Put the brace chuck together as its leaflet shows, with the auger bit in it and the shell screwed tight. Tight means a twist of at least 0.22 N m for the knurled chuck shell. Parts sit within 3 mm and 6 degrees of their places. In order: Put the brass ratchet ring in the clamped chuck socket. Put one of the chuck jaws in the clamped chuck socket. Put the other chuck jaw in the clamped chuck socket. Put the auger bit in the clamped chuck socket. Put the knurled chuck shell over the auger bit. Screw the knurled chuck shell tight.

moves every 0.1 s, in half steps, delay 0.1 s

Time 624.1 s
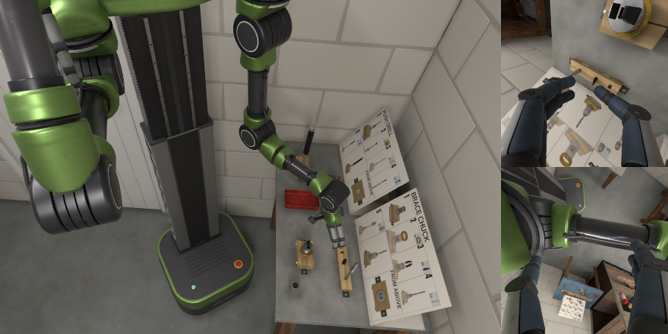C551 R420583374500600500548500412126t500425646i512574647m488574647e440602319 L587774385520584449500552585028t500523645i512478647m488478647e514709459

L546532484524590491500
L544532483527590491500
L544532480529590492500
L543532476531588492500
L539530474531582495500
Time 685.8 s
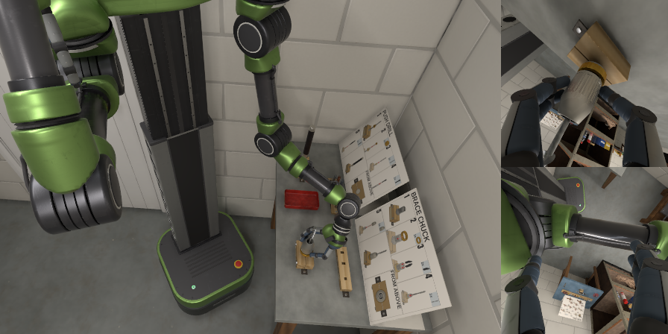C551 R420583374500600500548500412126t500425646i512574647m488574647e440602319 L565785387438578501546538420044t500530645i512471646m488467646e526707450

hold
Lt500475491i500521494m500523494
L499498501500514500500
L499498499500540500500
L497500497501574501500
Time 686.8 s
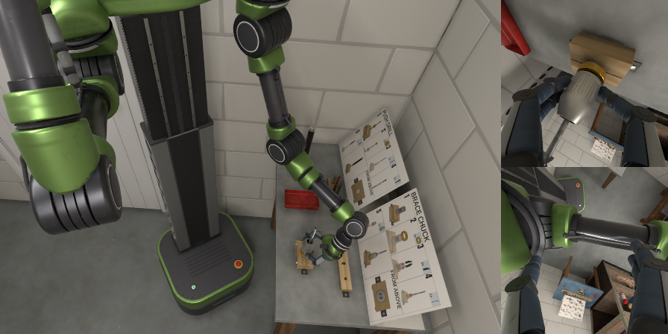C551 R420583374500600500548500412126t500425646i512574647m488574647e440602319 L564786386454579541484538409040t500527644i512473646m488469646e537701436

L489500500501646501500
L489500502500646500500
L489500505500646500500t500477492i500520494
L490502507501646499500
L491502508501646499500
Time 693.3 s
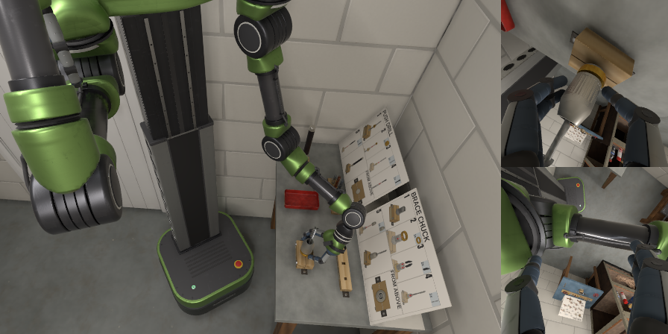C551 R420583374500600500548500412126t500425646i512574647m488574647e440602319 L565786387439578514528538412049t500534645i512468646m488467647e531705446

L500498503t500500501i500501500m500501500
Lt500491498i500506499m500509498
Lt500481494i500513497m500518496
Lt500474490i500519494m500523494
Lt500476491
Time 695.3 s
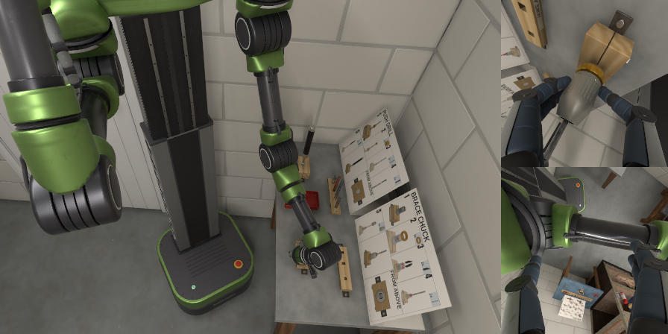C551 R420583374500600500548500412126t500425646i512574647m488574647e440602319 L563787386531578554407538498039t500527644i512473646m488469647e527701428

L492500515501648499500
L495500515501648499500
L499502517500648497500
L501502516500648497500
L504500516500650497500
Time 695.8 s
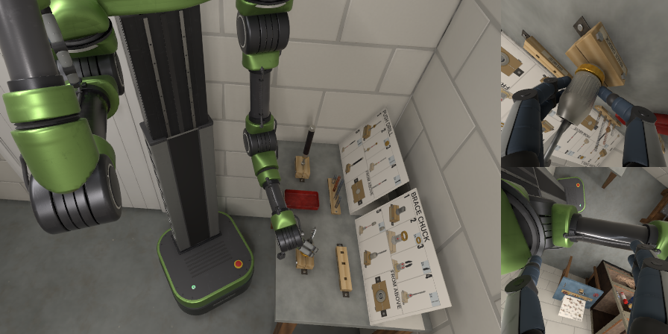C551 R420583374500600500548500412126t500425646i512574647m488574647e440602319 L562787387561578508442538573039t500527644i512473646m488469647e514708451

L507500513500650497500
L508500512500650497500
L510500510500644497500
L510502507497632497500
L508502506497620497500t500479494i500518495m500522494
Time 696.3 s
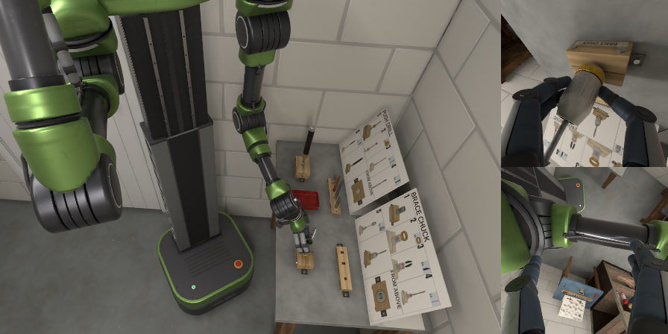C551 R420583375500600500548500412126t500425646i512574647m488574647e440602319 L563787388533579448541538583039t500527644i512473646m488469647e504707477

L508502503497610497500
L507502502497602497500
L507502502499598499500m500521494
L507502499497598500500i500517495
L507502499497600500500
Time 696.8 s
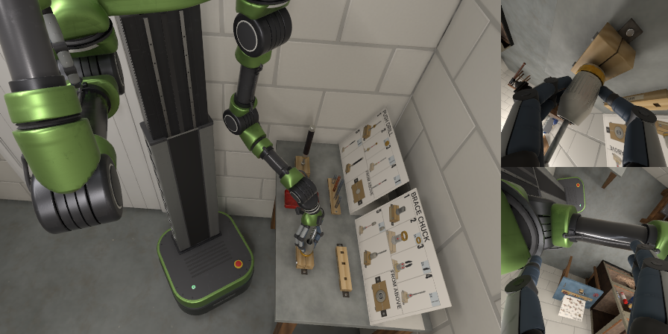C551 R420583374500600500548500412126t500425646i512574647m488574647e440602319 L564787388487579440588537531039t500528644i512474646m488470647e498707474

L507502496497602500500t500483495i500513496m500517495
L507502496497600500500t500494499i500505499m500506499
L506500495499594501500t500501500i500499500m500499500
L503500497499568501500t500502500i500499500m500498500
Lt500503500i500498500m500498500
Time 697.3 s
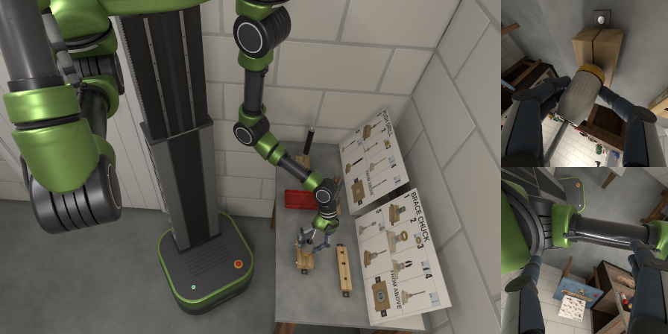C551 R420583374500600500548500412126t500425646i512574647m488574647e440602319 L565787388452579461587537468042t500529644i512472646m488468647e509709463

Lt500504500i500497500m500497500
Lt500505501i500494501m500497500
Lt500505501
Li500497500m500500499
Lt500501500m500501500
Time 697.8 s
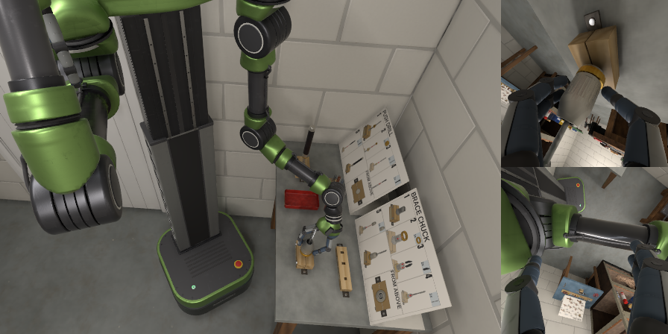C551 R420583374500600500548500412126t500425646i512574647m488574647e440602319 L565787388446578470580537454053t500535645i512466647m488464647e513709460

L500500500499498501500
L500498503500478500500
L497496506500454500500
L493494510500426500500
L490494510499408499500
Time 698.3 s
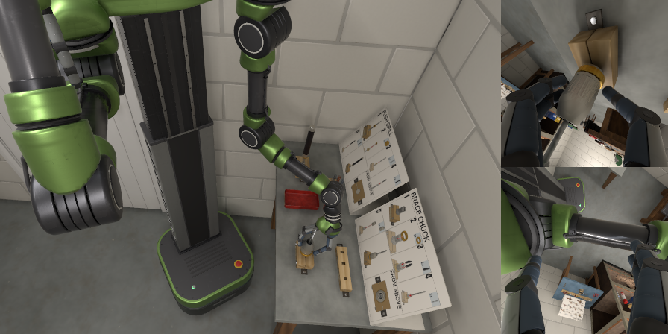C551 R420583374500600500548500412126t500425646i512574647m488574647e440602319 L565787388449578465584538462054t500536645i512466646m488465647e511709461

L488492508499400499500
L489494505499400499500
L491494503499400499500
L493496501499400499500
L493496501499398499500
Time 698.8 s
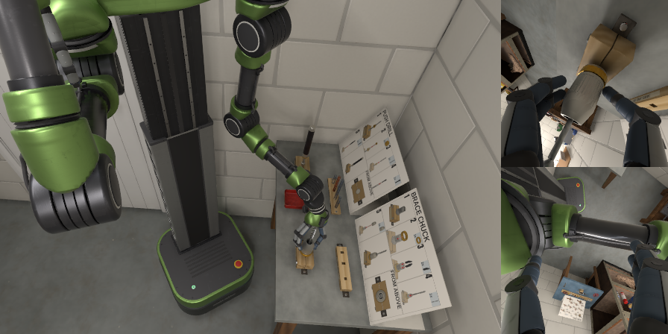C551 R420583374500600500548500412126t500425646i512574647m488574647e440602319 L563786389481579441590538521054t500536645i512465646m488465647e498707473

L496496501499394499500
L494498503497386497500
L496496498497376497500
L493496496497368497500
L493498493499364499500
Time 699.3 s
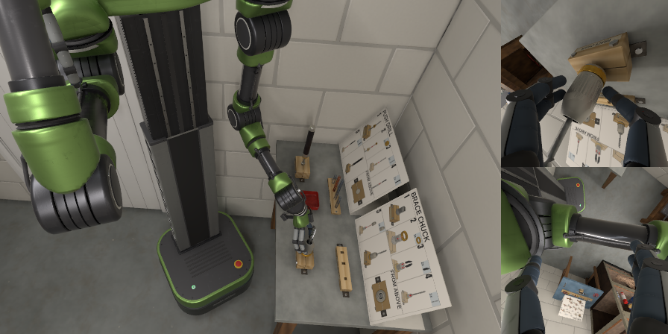C551 R420583374500600500548500412126t500425646i512574647m488574647e440602319 L563786388526578444552537577054t500536645i512465646m488465647e502707479

L493498493500364500500
L495498491500366500500t500496500i500504500m500504500
L496498493500382500500t500495500i500505500m500505500
L497498494501402501500t500495500i500505500m500505500
L497498497501436501500t500495500i500505500m500506500
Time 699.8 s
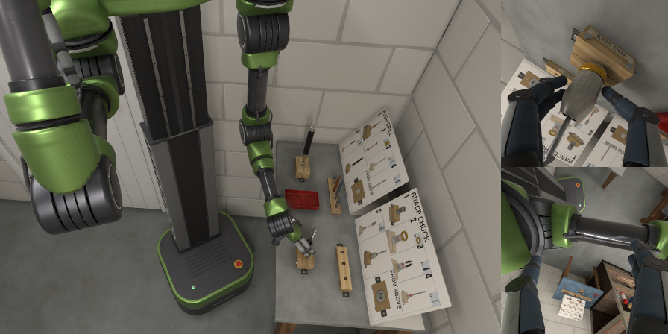C551 R420583374500600500548500412126t500425646i512574647m488574647e440602319 L562786387562577487471539588048t500533645i512468646m488468647e512709459

Lt500499500i500501500m500501500
Lt500490498i500507499m500509498
Lt500480494i500514496m500517495
Lt500474490i500519494m500523493
L500498503t500476491
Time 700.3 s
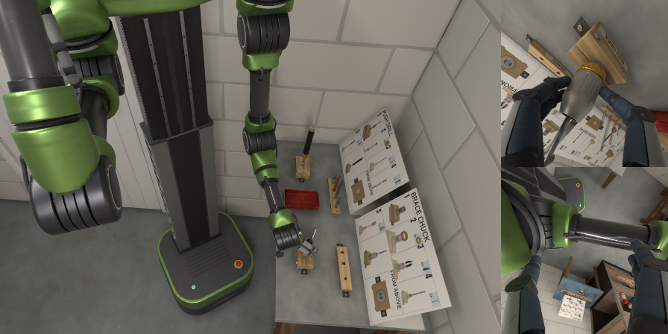C551 R420583374500600500548500412126t500425646i512574647m488574647e440602319 L562786387563578505448537576041t500529645i512473646m488469647e514708450

L500498503497514500500t500475491i500519494m500525492
L500498506497538500500i500520494
L501500507497570500500
L502500511499602499500
L505500511499622499500
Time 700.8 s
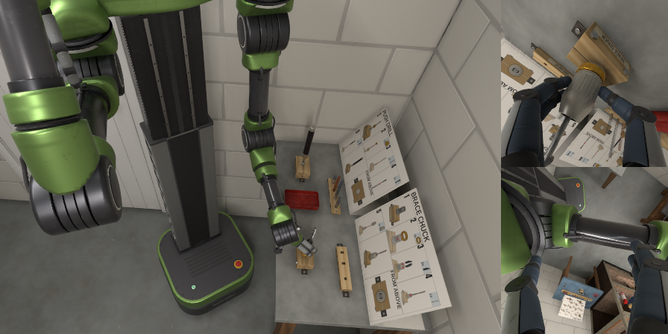C551 R420583374500600500548500412126t500425646i512574647m488574647e440602319 L562786388562578494460537584039t500528644i512474646m488469647e513708455

L505500511499634499500
L507500510500628497500
L507500507500612497500
L505500506500590497500
L504500504499568499500
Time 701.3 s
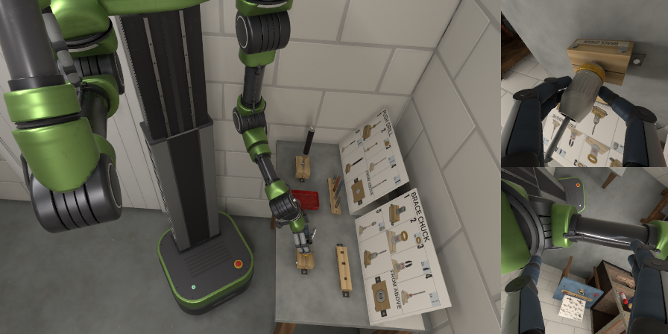C551 R420583374500600500548500412126t500425646i512574647m488574647e440602319 L563786388536579450536537585039t500528644i512474646m488469647e505707476

L503500503499552499500
L503500503499542499500
L501500501497540500500
L501500501497538500500
L501500501497538500500
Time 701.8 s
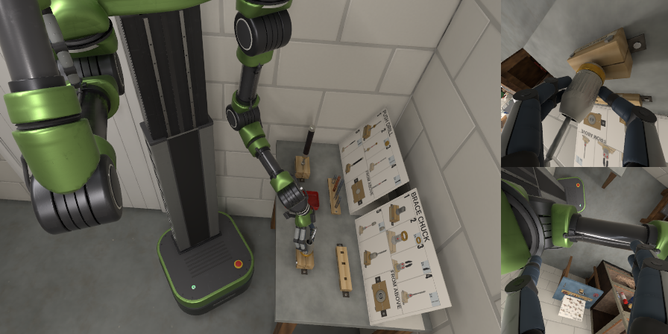C551 R420583374500600500548500412126t500425646i512574647m488574647e440602319 L563786389515579440567537564039t500528644i512474646m488470647e500706479

L501500501499538501500
L501500501499540501500
L501500501499540501500
L501500501499536501500
L500500500499528501500
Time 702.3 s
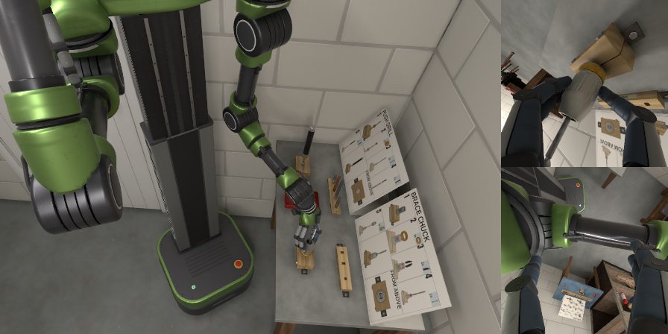C551 R420583374500600500548500412126t500425646i512574647m488574647e440602319 L564786388500579438580537547039t500527644i512474646m488470647e498707477

L499500501499522501500
L497498503500492500500t500477492
hold
hold
hold
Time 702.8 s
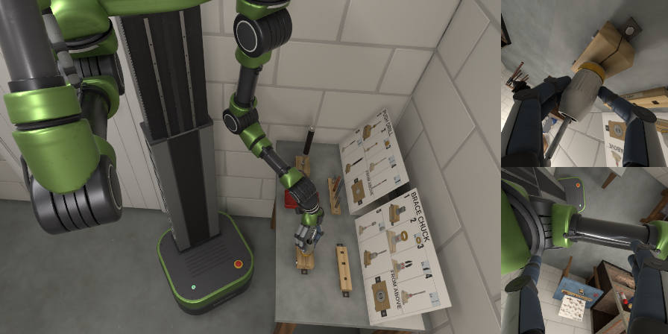C551 R420583374500600500548500412126t500425646i512574647m488574647e440602319 L564786388493579439585536538038t500527644i512473646m488470647e498707476

hold
L500500503499514501500
L501502501499526501500
L501502501499526501500
hold
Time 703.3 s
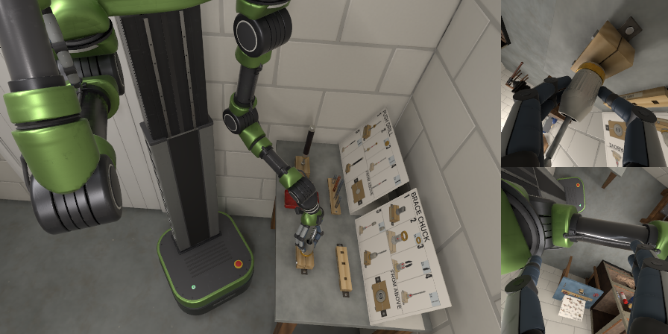C551 R420583374500600500548500412126t500425646i512574647m488574647e440602319 L564786388493579439585536537038t500527644i512473646m488470647e498707476

Lt500478493i500522492m500525492
hold
hold
L500500503500500500500
hold
hold
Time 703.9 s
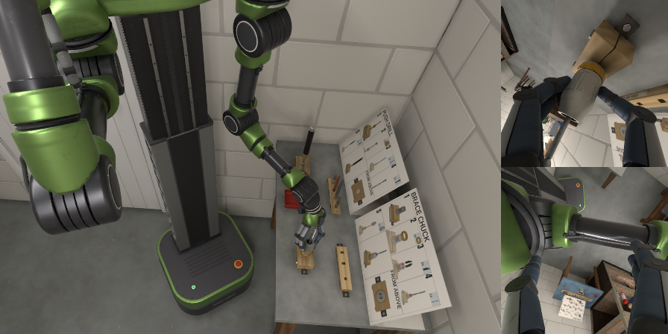C551 R420583374500600500548500412126t500425646i512574647m488574647e440602319 L564786388489579440588536531038t500526644i512473646m488470647e498707475

hold
Lt500481495i500519494m500521494
Lt500492498i500508498m500509498
Lt500501500i500499500m500499500
Lt500502500i500498500m500498500
Lt500503500i500498500m500498500
Lt500503500i500497500m500497500
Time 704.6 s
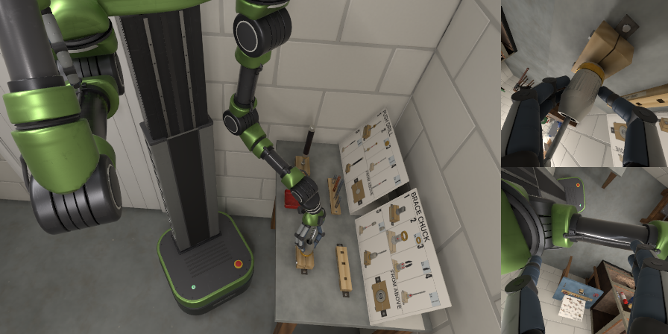C551 R420583374500600500548500412126t500425646i512574647m488574647e440602319 L564786388489579440588536531042t500528644i512470647m488467647e498707475

Lt500507501i500494500m500495500
hold
Lt500505501i500496500m500499500
hold
hold
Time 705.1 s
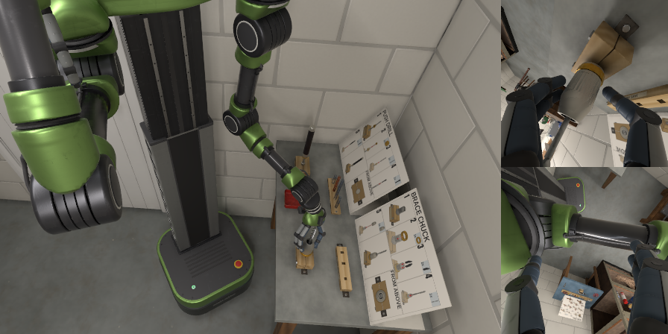C551 R420583374500600500548500412126t500425646i512574647m488574647e440602319 L564786388488579440588536530056t500536645i512464647m488463647e498707475

hold
L502482514499502501500
L503466530
L506450544
L505440553501502499500t500505500i500496500m500497499
L498428554512510492500t500513500i500487500m500488499
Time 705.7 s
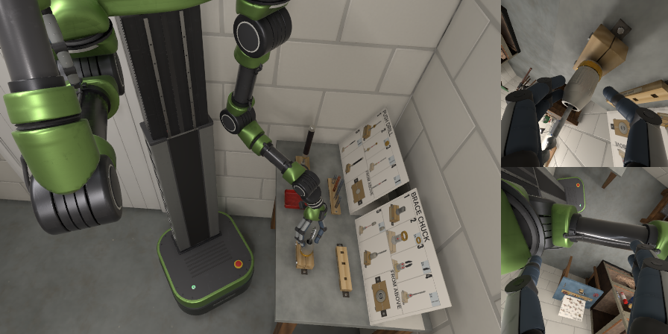C551 R420583374500600500548500412126t500425646i512574647m488574647e440602319 L565781392488579440588536530057t500537645i512464647m488462647e495706476

L487414553527518485500t500518500i500482500m500482499
L477396552542524477500i500486500m500487500
L474382552552526473500t500507500
L477380549552524470500
L480388543549520473500
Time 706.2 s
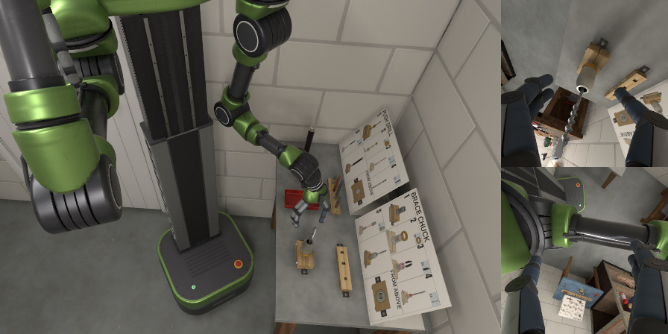C551 R420583374500600500548500412126t500425646i512574647m488574647e440602319 L563765402491590457594522525091t500555645i512447647m488446647e490704482

L485408536539516477500
L488430528529510484500
L492458518519506491500
L495478510
hold
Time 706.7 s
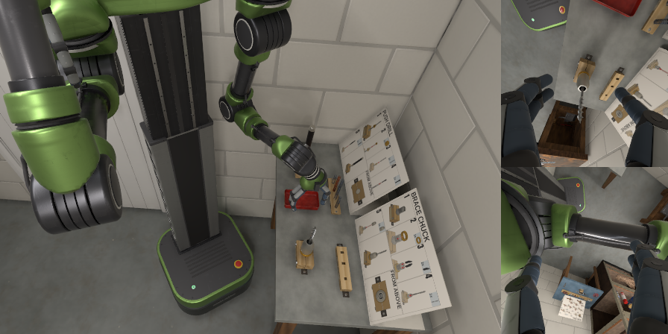C551 R420583374500600500548500412126t500425646i512574647m488574647e440602319 L560747410502599483598501517092t500555645i512446647m488446647e493704487

hold
hold
hold
hold
hold
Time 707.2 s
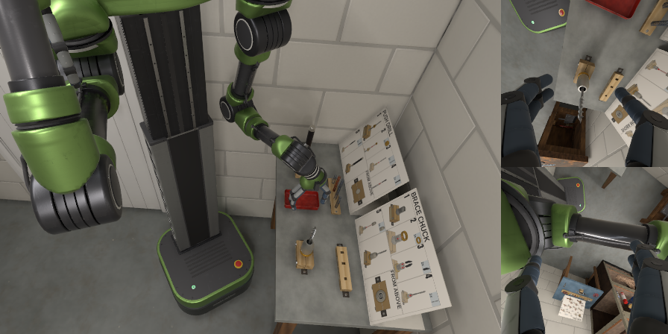C551 R420583374500600500548500412126t500425646i512574647m488574647e440602319 L560746410502599484599501517092t500555645i512446647m488446647e494704487

hold
hold
hold
hold
hold
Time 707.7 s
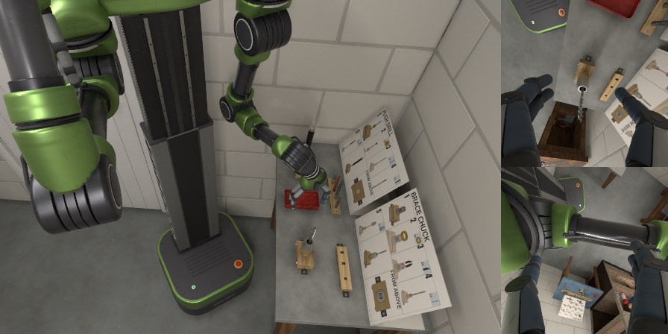C551 R420583374500600500548500412126t500425646i512574647m488574647e440602319 L560746410502599484599501517092t500555645i512446647m488446647e494704487

done
